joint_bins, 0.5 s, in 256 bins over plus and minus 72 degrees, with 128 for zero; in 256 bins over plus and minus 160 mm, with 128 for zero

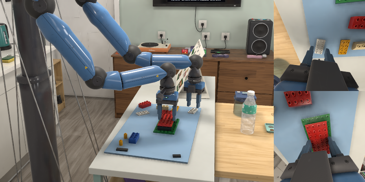R joints -30 26 71 0 -97 -60, 525 44 56, 0 0 -100, 100 0 0, 57. L joints 4 32 59 0 -91 -108, 624 251 48, 0 0 -100, -97 25 0, 40. Torso joints 764. Base. Camera 783 -1385 700, -25 91 -33, 96 26 -2

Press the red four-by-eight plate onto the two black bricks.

128 128 124 128 131 128 124 128 129 126 128 129 128 107 128 128 128 128
